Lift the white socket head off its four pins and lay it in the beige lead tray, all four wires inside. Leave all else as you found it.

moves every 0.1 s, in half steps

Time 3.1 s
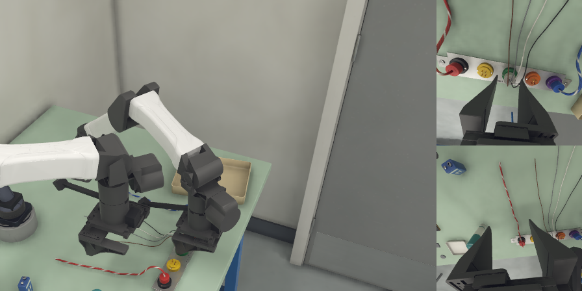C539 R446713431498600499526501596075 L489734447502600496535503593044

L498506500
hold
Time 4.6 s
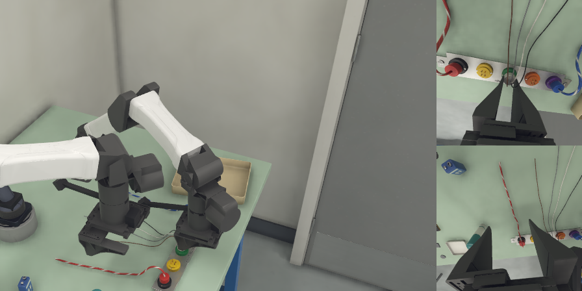C539 R446713431498600499526501596075 L489734447501600497535503593021

L500474498
L502456498498500500500
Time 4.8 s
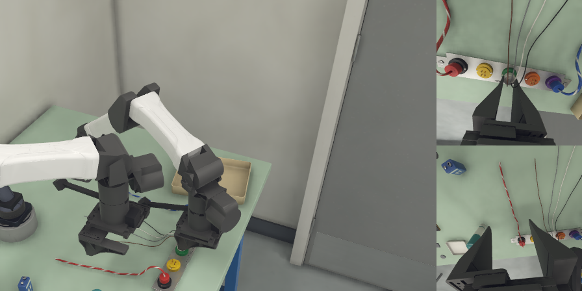C539 R446713431498600499526501596075 L489734447501600498535502594021

L502432498493500495500
L506408501488500490500
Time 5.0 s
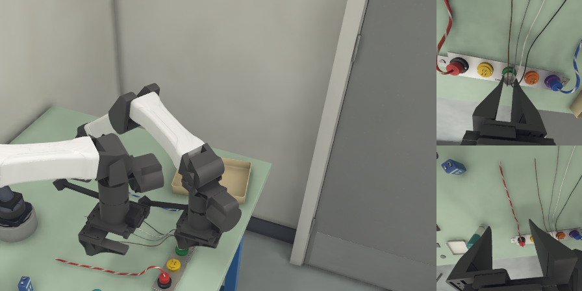C539 R446713431498600499526501596075 L489732447501600498535502594021

L504382501482500483500
L505366505477498476500
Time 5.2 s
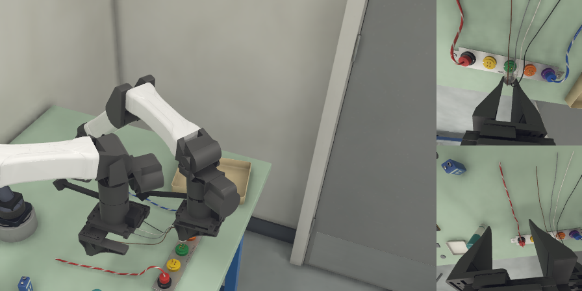C539 R446713431498600499526501596075 L490722447507599491535506593021

L506366511477496474500
L504378522479494478500
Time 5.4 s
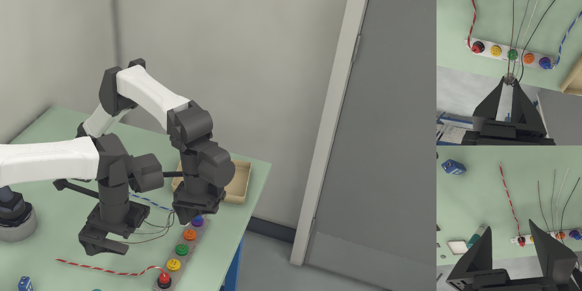C539 R446713431498600499526501596075 L491710447516597483535510593021

L503384526481494477500
L501382528481494477500
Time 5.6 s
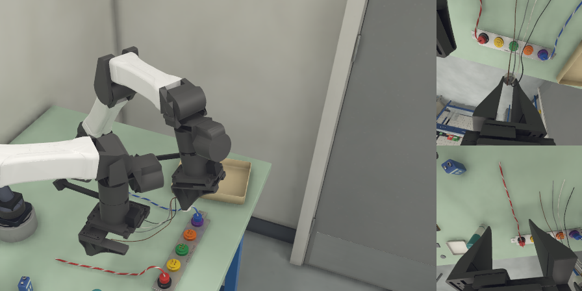C539 R446713431498600499526501596075 L492700449523595478534513593021

L499374527481494473500
L499366527478492472500
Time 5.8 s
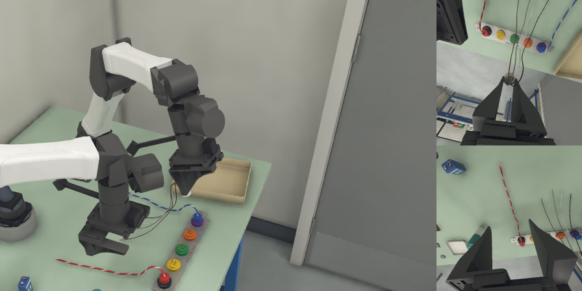C539 R446713431498600499526501596075 L491690451530592474534515593021

L503362528476492470500
L506366531478494470500
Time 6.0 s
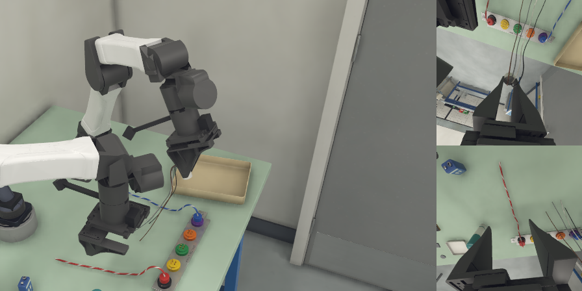C539 R446713431498600499526501596075 L492679453538587468534519592021

L509376537480494469500
L513390546482494469500
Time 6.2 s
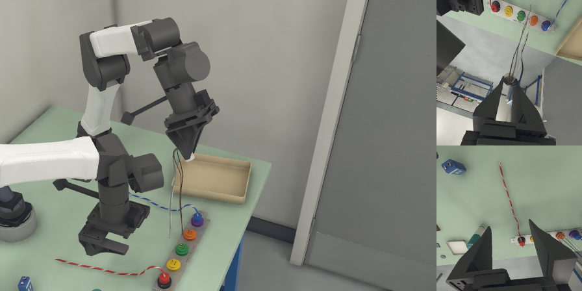C539 R446713431498600499526501596075 L493669456546581464534521592021

L520410559486492472500
L530424570491492475500
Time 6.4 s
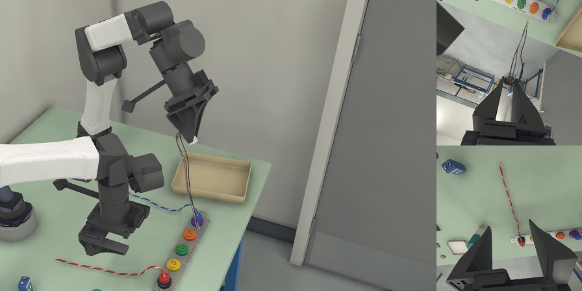C539 R446713431498600499527501596075 L495662461553576462533522592021

L538442580498492478500
L544458591502492481500
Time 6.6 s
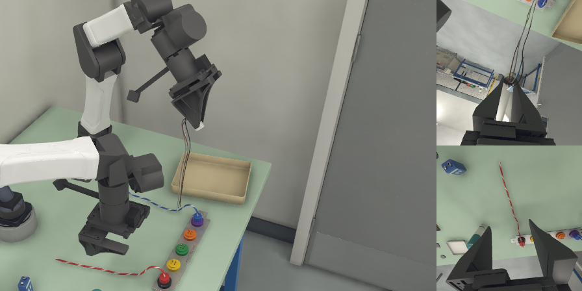C539 R446713431498600499526501596075 L498658468558573464532520592021

L551474606508490486500
L555486618512488489500
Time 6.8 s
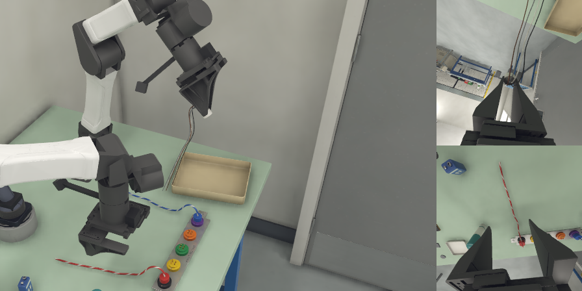C539 R446713431498600499527501596075 L503656477562571467530517594021

L560498623515488493500
L558508623517488495500
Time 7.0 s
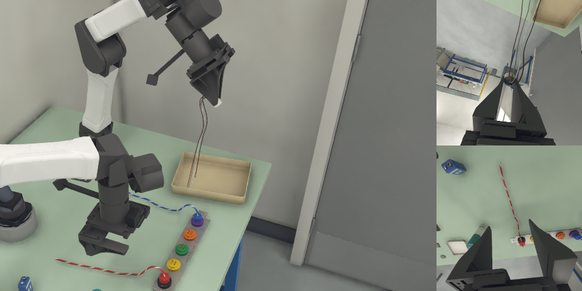C539 R446713431498600499526501596075 L508656488564572473527511596021

L551510618516490497500
L543510608514490497500
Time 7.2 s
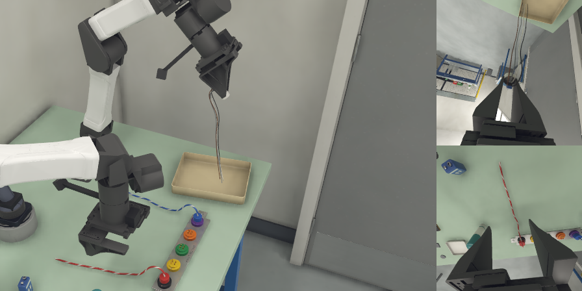C539 R446713431498600499526501596075 L513657498566572479524506597021

L539506594512492498500
L534508583512492498500
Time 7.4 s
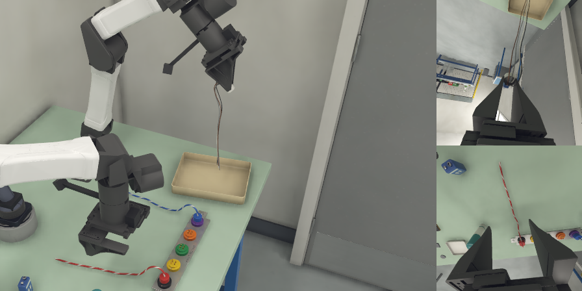C539 R446713431498600499526501596075 L516658506567573483522503598021

L532508569510494498500
L527506554506496499500
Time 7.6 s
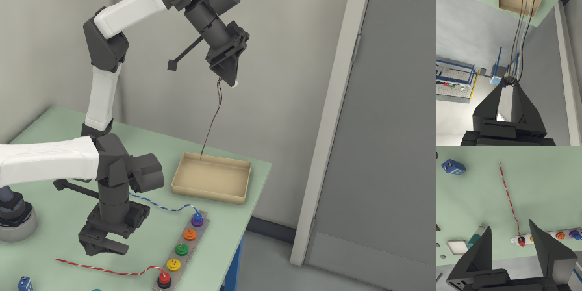C539 R446713431498600499526501596075 L518658512567573487520500598021

L522506539504498501500
L515504526
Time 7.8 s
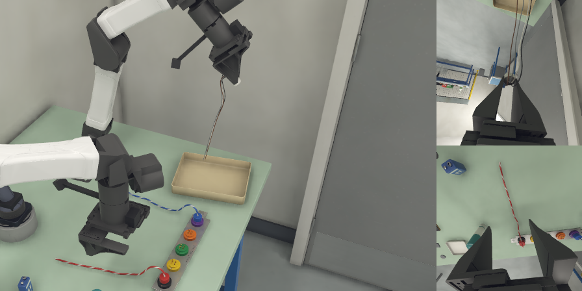C539 R446713431498600499526501596075 L520659515567573488519499598021

hold
hold
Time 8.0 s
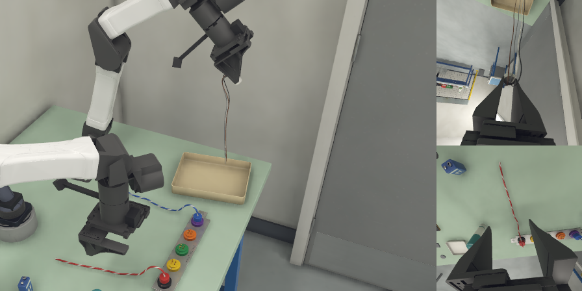C539 R446713431498600499526501596075 L520659516567573488519499598021

hold
hold
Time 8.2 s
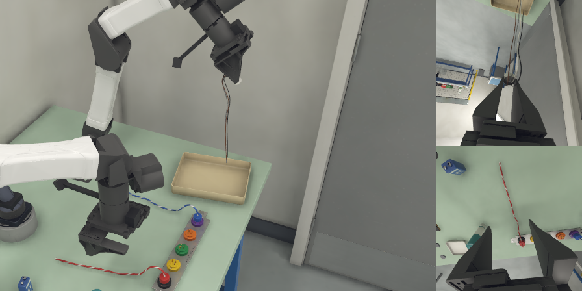C539 R446713431498600499526501596075 L520659516567573488519499598021

L502500502500500500500
hold
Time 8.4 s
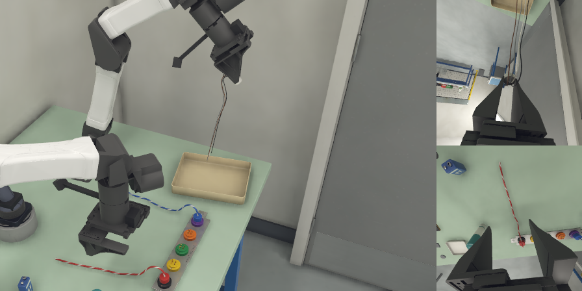C539 R446713431498600499526501596075 L520659516567573488519498598021

hold
hold
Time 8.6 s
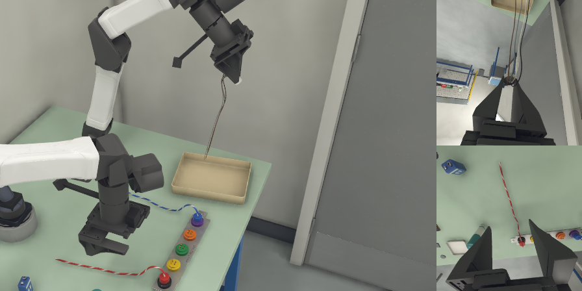C539 R446713431498600499526501596075 L520659516567573488519498598021

hold
hold
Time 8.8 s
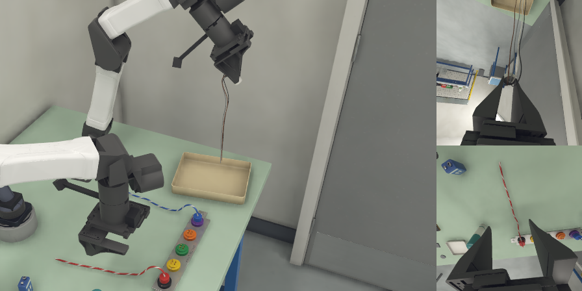C539 R446713431498600499526501596075 L520659516567573488519498598021

hold
hold
